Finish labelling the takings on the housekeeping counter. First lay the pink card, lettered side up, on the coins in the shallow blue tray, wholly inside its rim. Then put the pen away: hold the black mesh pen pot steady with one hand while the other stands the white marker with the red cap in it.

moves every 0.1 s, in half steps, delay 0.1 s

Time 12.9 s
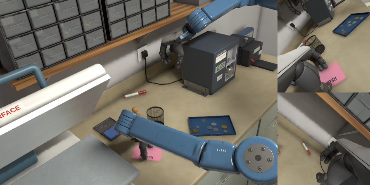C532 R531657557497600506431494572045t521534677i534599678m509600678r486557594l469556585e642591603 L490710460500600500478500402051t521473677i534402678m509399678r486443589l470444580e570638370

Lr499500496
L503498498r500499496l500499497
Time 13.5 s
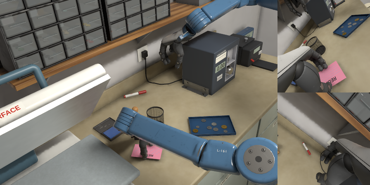C532 R530657557497600506431494572045t521534677i534599678m509600678r486557594l469556585e642591603 L491704460500600500478500402051t521473676i533402678m509399678r486442582l470442574e569637367

L544442509500498500500
L573458518r500498499l500499499e507514460
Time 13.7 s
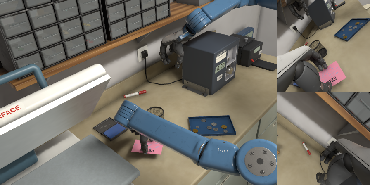C532 R530657557497600506431494572045t521534677i534599678m509600678r486557594l469556585e642591603 L494698461500600500479500402051t521473676i533402678m509399678r486442581l469441573e569637363

L591474525500496500500e513524460
L597482527e515526466
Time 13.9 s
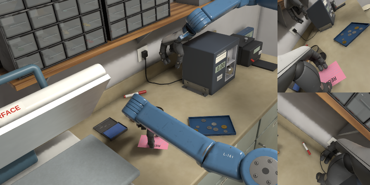C532 R531657557497600506431494572045t521534677i534599678m509600678r486557594l469556585e642591603 L503695464499600500480500402051t521473676i533402678m509399678r486440580l469441573e570640357

L600490528500496497500r500498499
L597490527500496497500
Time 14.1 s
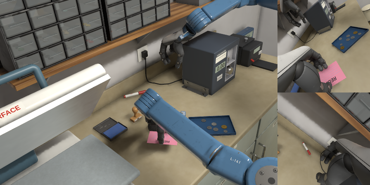C532 R531657557497600506431494572045t521534677i534599678m509600678r486557594l469556585e642591603 L514694467499600500481499402051t521473676i533402678m509399678r486440580l469440572e572643353

L597488527500496497500
L597488527500496497500
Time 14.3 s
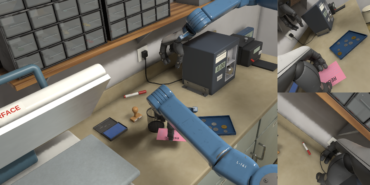C532 R531657557497600506431494572045t521534677i534599678m509600678r486557594l469556585e642591603 L524693470499600500483499401051t521473676i533402678m509399678r486439579l469440572e574646350

L599488529500496497500
L597490530502496499500
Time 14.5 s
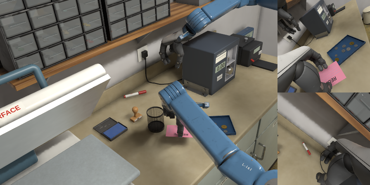C532 R531657557497600506431494572045t521534677i534599678m509600678r486557594l469556585e642591603 L534692474500600500485499401051t521473676i533402678m509399678r486439579l469440572e576648349

L593496535502496499500e510518507
L590506540500494497500
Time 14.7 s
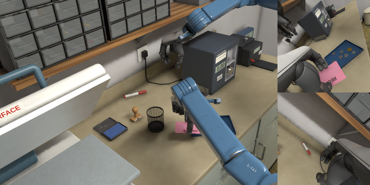C532 R531657557497600506431494572045t521534677i534599678m509600678r486557594l469556585e642591603 L544691478499600500487500401051t521473676i533402678m509399678r486439579l469440572e577650348

L583516551500492497500
L577522557500492500500
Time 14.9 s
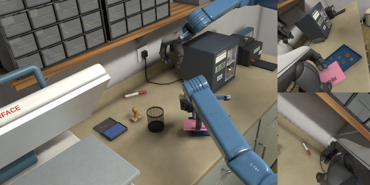C532 R531657557497600506431494572045t521534677i534599678m509600678r486557594l469556585e642591603 L553693483500600500490500401051t521473676i533402678m509399678r486439579l469440572e579653351

L571524555500494500500
L561520549502494499500
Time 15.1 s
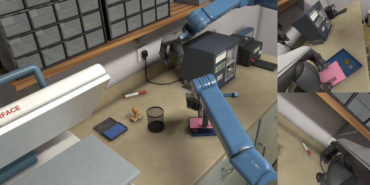C532 R531657557497600506431494572045t521534677i534599678m509600678r486557594l469556585e642591603 L561696489500600499492499400051t521473676i533402678m509399678r486439579l469440572e580656355

L550518540503494500500
L540514530
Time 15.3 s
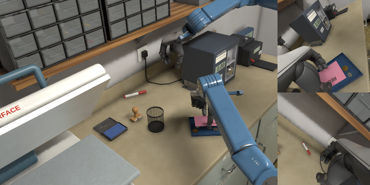C532 R531657557497600506431494572045t521534677i534599678m509600678r486557594l469556585e642591603 L566698494501600500495500400051t521473676i533402678m509399678r486439579l469440572e582658359

L524506515
hold
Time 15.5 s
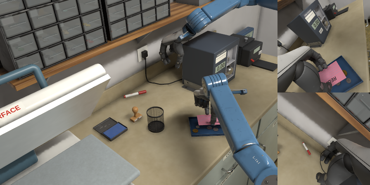C532 R531657557497600506431494572045t521534677i534599678m509600678r486557594l469556585e642591603 L569699496500600500495500400051t521473676i533402678m509399678r486439579l469440572e583659361

hold
hold
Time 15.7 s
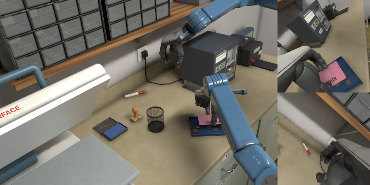C532 R531657557497600506431494572045t521534677i534599678m509600678r486557594l469556585e642591603 L569699496500600500495500400051t521473676i533402678m509399678r486439579l469440572e583660360

hold
hold
L503496498
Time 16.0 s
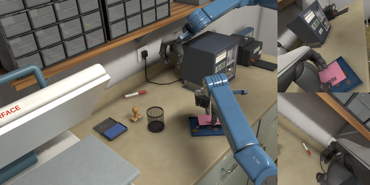C532 R531657557497600506431494572045t521534677i534599678m509600678r486557594l469556585e642591603 L569699497500600500495500400051t521473676i533402678m509399678r486439579l469440572e583660360

L504496495
hold
hold
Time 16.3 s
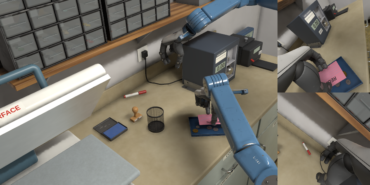C532 R531657557497600506431494572045t521534677i534599678m509600678r486557594l469556585e642591603 L569699496500600500495500400051t521473676i533402678m509399678r486439579l469440572e583660360

hold
L502512499500498500500
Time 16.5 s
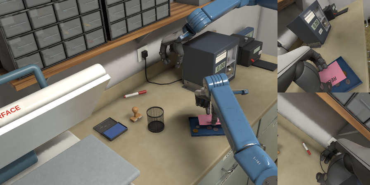C532 R531657557497600506431494572045t521534677i534599678m509600678r486557594l469556585e642591603 L569699496500600500495500400051t521473676i533402678m509399678r486439579l469440572e583660360

L499528498
L498538497500498500500
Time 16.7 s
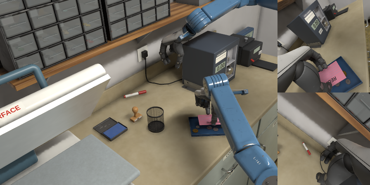C532 R531657557497600506431494572045t521534677i534599678m509600678r486557594l469556585e642591603 L569701496500600500496500400051t521473676i533402678m509399678r486439579l469440572e584661360

L498534497500498500500
L500526497500498500500
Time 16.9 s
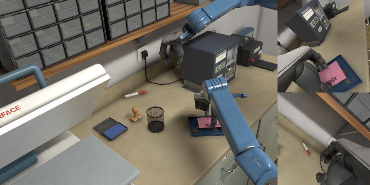C532 R531657557497600506431494572045t521534677i534599678m509600678r486557594l469556585e642591603 L568705496500600500496500400051t521473676i533402678m509399678r486439579l469440572e585662360

L500518497
L500510497
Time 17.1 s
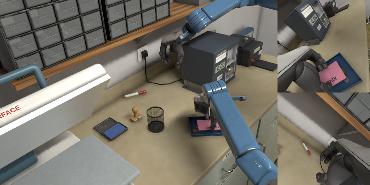C532 R531657557497600506431494572045t521534677i534599678m509600678r486557594l469556585e642591603 L568708496501600500497500400051t521473676i533402678m509399678r486439579l469440572e586663360

hold
hold
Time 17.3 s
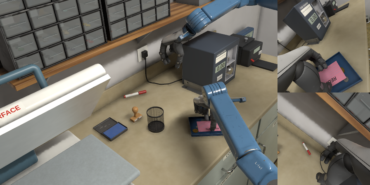C532 R531657557497600506431494572045t521534677i534599678m509600678r486557594l469556585e642591603 L568709496501600500497500400051t521473676i533402678m509399678r486439579l469440572e586663360

hold
Lt501491499i500503499m500505498r499500500
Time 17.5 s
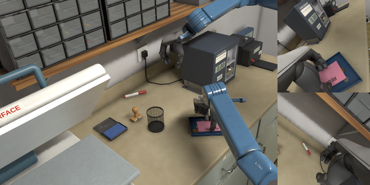C532 R531657557497600506431494572045t521534677i534599678m509600678r486557594l469556585e642591603 L568709496500600500497500400051t521472676i533402678m509399678r486439579l469440572e586663360

Lt501496500i500498500m500500499r499501502l501501502
Lt500502500i500490500m500493500r500503509l501503508
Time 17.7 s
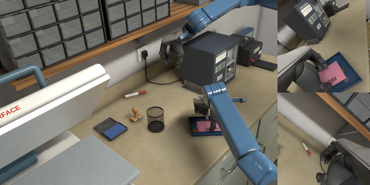C532 R531657557497600506431494572045t521534677i534599678m509600678r486557594l469556585e642591603 L568709496500600500497500400051t521473676i534402678m509399678r486439580l469440572e586663360

Lt500506500i500487500m500490500
Lt500508500i500487500m500491500
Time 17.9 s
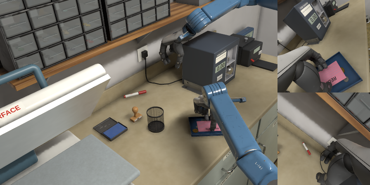C532 R531657557497600506431494572045t521534677i534599678m509600678r486557594l469556585e642591603 L568709496500600500497500400054t521472676i533397678m509395678r486441585l469443577e586663360

Li500491500m500493500r500500503l500500502
Lt500502500i500497500r500500503l500500502
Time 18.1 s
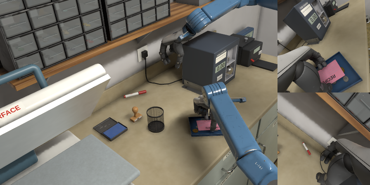C532 R531657557497600506431494572045t521534677i534599678m509600678r486557594l469556585e642591603 L568709496500600500497500400067t521478677i533388678m509391677r486442588l469444580e586663360

Li500501500m499495501r500500503l500500502
Lt500499500m500499500r500500503l501500502
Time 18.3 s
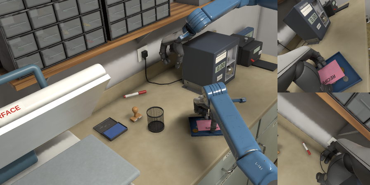C532 R531657557497600506431494572045t521534677i534599678m509600678r486557594l469556585e642591603 L568709496500600500497500400071t521479676i533387678m509387678r486442590l469444581e586663360

Li500502500m500501500l501500502
Lr500501502
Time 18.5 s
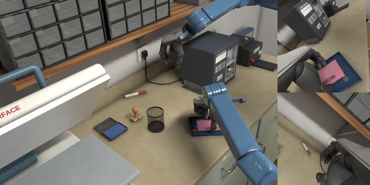C532 R531657557497600506431494572045t521534677i534599678m509600678r486557594l469556585e642591603 L568709496500600500497500400069t521478676i533388678m509387678r486442592l469444583e586663360

Lm500502500l501501501
Lr500501501l501501501
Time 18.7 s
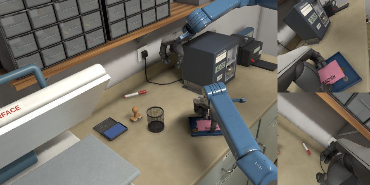C532 R531657557497600506431494572045t521534677i534599678m509600678r486557594l469556585e642591603 L568709496500600500497500400068t521478676i533389678m509388678r486443593l470444584e586663360

R500498497 L503488498t500504500i500497500m500497500
R493504500500504500500 L503464498t500507500i500493500m500493500
R488512504500506500500e481498494 L496444491502496499500t500510500i500490500m500490500
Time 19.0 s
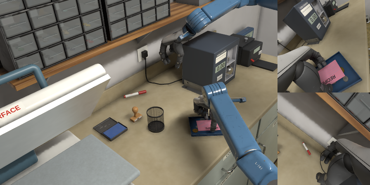C532 R530657557497600506431494572045t521534677i534599678m509600678r486557594l469556585e641591603 L568708496500600500497500400071t521480676i533387678m509387678r486443594l470445584e585662360

R482520506501508502500 L479434475505492494500t500511500i500489500m500490500
R476522508501510502500 L464442455509486486500t500511500i500489500m500490500
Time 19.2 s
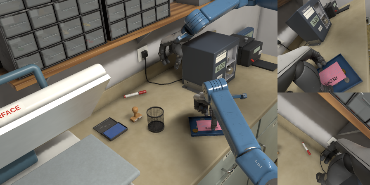C532 R528659558497600506433494574045t521534677i534599678m509600678r486557594l469556585e639591602 L567701495501600501499501400084t521486677i533380678m509380678r486443594l470445584e584661357

R475524506501512502500 L448460437513480478500t500509500m500492500
R473526507501512502500 L441478427515478474500t500505500
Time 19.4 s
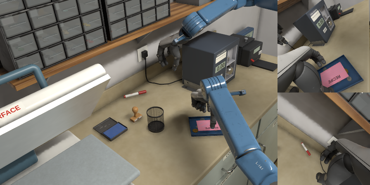C532 R525662559497600506436493577045t521534677i534599678m509600678r486557594l469556585e636592601 L563695490507600505505505400098t521493677i534373678m509374678r486443594l470445584e585661351

R474526509501512502500 L438486424515476474500
R474526509501510502500 L440488425517476475500
